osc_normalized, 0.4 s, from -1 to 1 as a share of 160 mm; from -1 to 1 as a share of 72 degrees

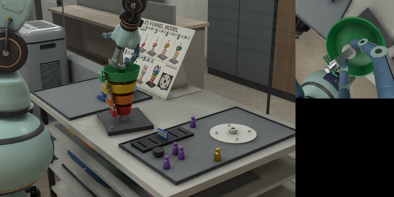R 363 46 1006, 1 48 -88, 5 -88 -48, 92, tips 0 -119 121, 20 9 149, -20 9 148. Base. Camera -327 -1188 1389, 51 79 -34, 83 -55 -3

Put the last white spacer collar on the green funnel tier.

[0.000, 0.000, 0.000, 0.000, 0.000, 0.000, -0.39, 0.000, 0.000, 0.000, 0.084, 0.019, 0.013, -0.064, 0.025, 0.006, 0.000, 0.000, 0.000]
